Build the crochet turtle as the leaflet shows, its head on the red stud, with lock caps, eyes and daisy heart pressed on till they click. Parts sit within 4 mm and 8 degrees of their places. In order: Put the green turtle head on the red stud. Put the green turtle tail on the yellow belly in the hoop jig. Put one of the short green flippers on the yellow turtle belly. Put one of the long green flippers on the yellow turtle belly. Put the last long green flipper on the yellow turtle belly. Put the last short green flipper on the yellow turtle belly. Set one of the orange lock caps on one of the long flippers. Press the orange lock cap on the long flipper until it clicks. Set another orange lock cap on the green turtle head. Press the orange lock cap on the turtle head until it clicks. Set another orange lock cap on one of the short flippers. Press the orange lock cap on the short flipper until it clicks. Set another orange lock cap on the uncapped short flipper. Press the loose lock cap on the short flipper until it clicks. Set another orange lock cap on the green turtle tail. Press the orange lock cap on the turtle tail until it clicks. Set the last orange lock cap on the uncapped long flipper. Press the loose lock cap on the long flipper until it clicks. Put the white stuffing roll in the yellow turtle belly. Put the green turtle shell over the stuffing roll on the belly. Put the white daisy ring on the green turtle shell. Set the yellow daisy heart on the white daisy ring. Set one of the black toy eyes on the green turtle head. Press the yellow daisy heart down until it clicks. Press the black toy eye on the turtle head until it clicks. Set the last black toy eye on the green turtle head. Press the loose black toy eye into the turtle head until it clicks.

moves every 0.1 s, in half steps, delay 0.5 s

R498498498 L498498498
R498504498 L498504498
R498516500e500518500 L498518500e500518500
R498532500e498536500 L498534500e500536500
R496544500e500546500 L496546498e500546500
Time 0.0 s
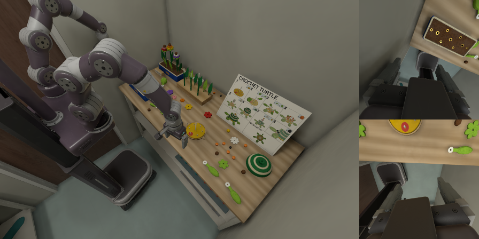C552 R488677357499600500580501440094e447564362 L376660510499600499580500440094e349557466

R498548498e504546500 L496548498e500546502
R498544498e502544500 L498542500e500542500
R498532498e494536500 L498532500e498538496
R498514500e492520501 L498516498e498522496
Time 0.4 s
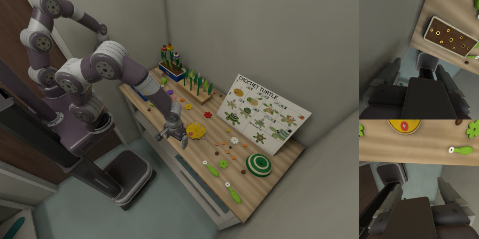C552 R488682357499600500580501440094e447568362 L376665510499600499580500440094e350561466

Le498506498
hold
hold
hold
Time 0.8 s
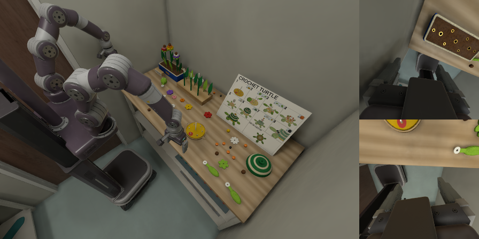C552 R488690356499600500580501440094e448576362 L376673510499600499580500440094e350568466

R492500499500510500500 L501500490500502500500
R484500497500520500500 L508502477500504500500
R478500498500532498500 L515506463500506500500
R474502498500546498500 L522508452500510498500
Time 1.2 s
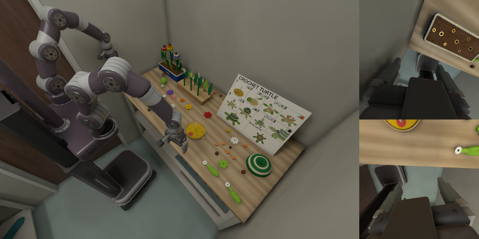C552 R488691357499600500580501440094e447578362 L376675510499600499580500440094e349571466

R472502498500560500500 L529510437500516498500
R468502499502568500500 L536512427500518498500
R468502499502572500500 L540514420500520500500
R468502499500572500500 L538514423500520500473
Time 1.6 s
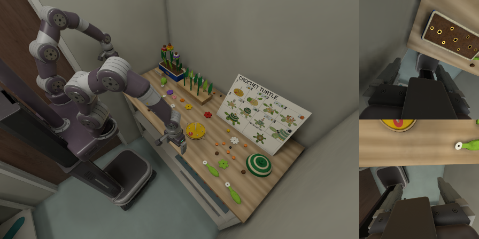C552 R486692356499600500571500429094e446578362 L378675506499600500578500438094e350570464

R470502498500564500500 L533512433500516498500
R472502500500552500500 L523510444498512498500
R480502500500536500500 L517506460498508498500
R484500499500522500500 L510502475500504498500
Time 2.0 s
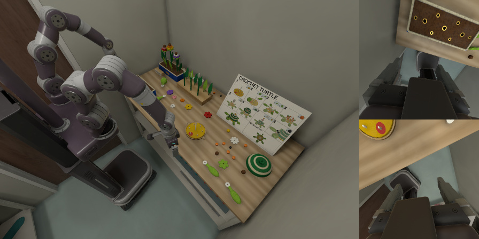C552 R480693356500600500528500404094e443576362 L386678491499600500569501428094e355569457

R490498499500512500500 L503500488
hold
L498500500
hold
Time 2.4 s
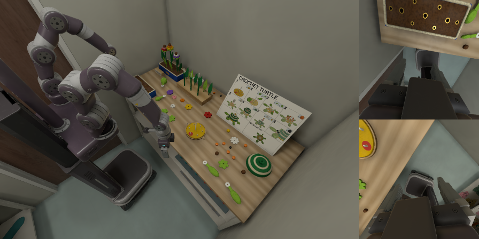C552 R475693356500600500489500401094e440575362 L392681479500600500562500422067e358569452

hold
hold
R496498500 L496498500
hold
R496496500 L496498500
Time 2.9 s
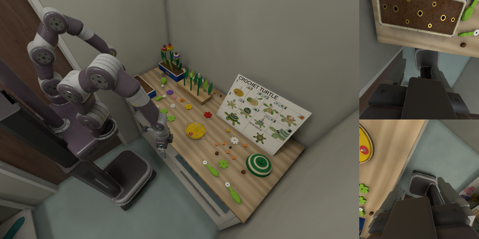C552 R474693356500600500484500401094e440575361 L393681478500600500562500421067e359568451

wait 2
L498498500
B501498499
B503490496
B505480492
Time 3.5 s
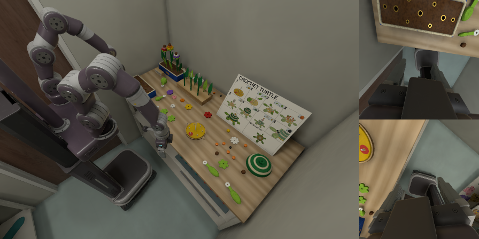C552 R473693356500600500484500401094e440575361 L393681478500600500562500421067e358568451

B508469489
B510460485
R506504496 B512452481
B514445478
B515439477
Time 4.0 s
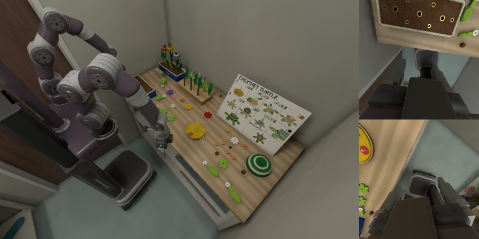C552 R474693355500600500483500401094e441575361 L394681477501600500561500421067e360568450

B516437476
B516435475
B516436475
B515437476
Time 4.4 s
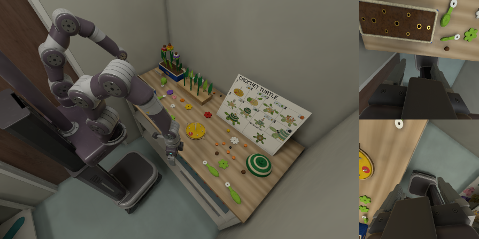C552 R489693343500600500479500402094e455575350 L414681469500600500558500418067e379568443

B515441477
B513447479
B512454482
B510463486
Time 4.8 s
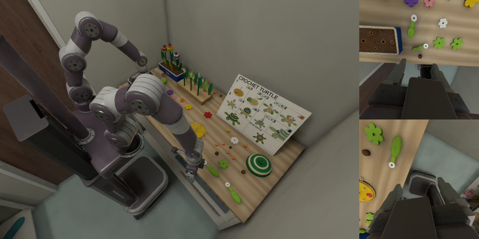C552 R511693322500600500472500404094e478575332 L446681453500600500552500414067e408568430

B507473489
B504483493
B502492497
hold
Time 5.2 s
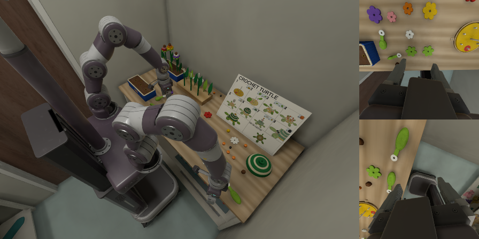C552 R533694298500600500465500406094e502575309 L478681433500600500545500411067e441568413

hold
hold
hold
hold
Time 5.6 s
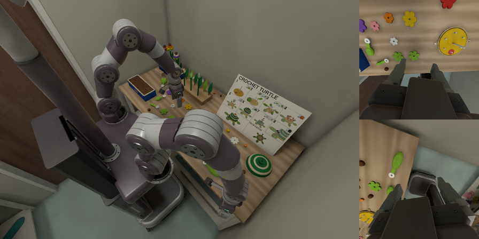C552 R540694289500600500462500407094e508574302 L489681426500600500542500409067e449568408

hold
hold
hold
L493502513500498500500
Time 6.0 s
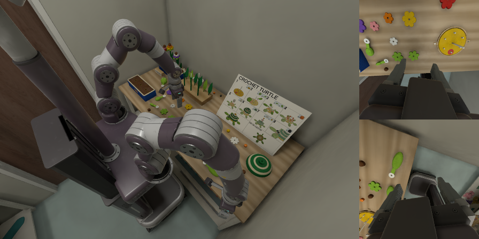C552 R540693289500600500462500407094e508575302 L489681426500600500542500409067e449568407

L488506527500494500500
L484512545502490500500
L477516562502486500500
L470520579504480500500
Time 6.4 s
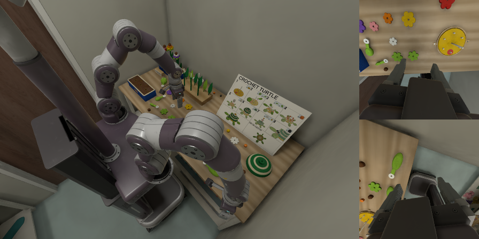C552 R540693289500600500462500407094e508575302 L489681426500600500542500409067e449568407

L466522593504474498500
L464526599506470498500
L464526601506468498500
L464524599506466500500
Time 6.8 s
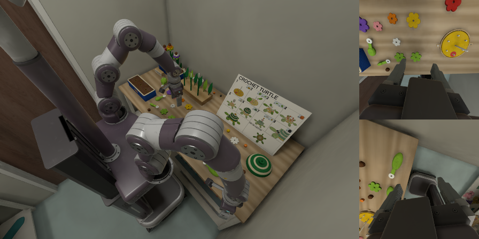C552 R540693289500600500462500407094e508575302 L487682431500600501546500411067e449569410

L466524599506464500500
L466526601506464498500
L464526601508464495500
L464524599508464495500
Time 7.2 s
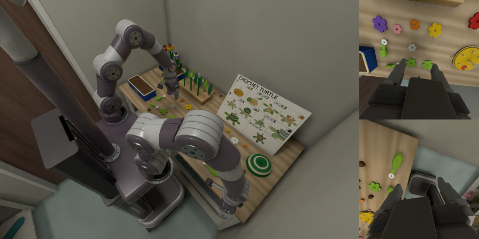C552 R540693289500600500462500407094e508575302 L481687450501600503562501421067e448574421

L464524599506464498500
L464524599506466498500
L466524599506468496500
L468522595506472496500
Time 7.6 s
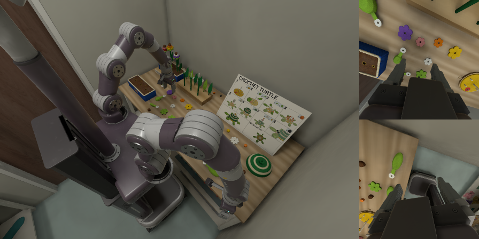C552 R540693289500600500462500407094e508575302 L474693471501600506580502440067e446581434

L469520587506476498500
L474518572506480498500
L479514558504484498500
L484508544504490498500
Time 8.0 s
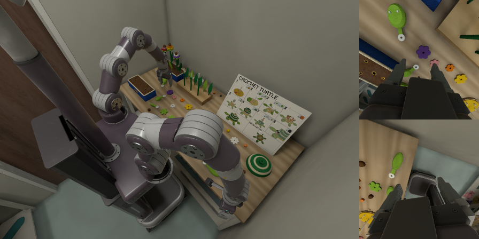C552 R540693289500600500462500407094e508575302 L465700495502600510594502465067e441593449

L488506529504494498500
L493502517
L499500508
L498500502
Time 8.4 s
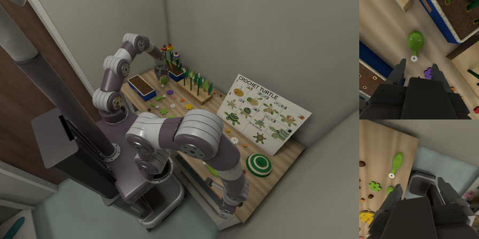C552 R540693289500600500462500407094e508575302 L460704511502599512598501480067e438601455

hold
hold
hold
hold
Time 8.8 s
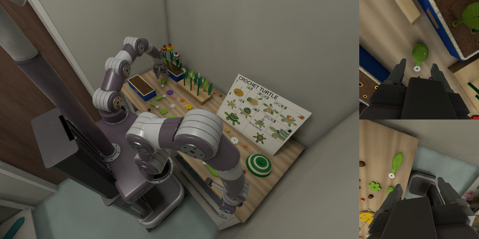C552 R540693289500600500462500407094e508575302 L457706518503599514599499486067e436606458

hold
hold
L500498498
hold
L500498498
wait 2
L500504506
L501514514500498500500
L501528518
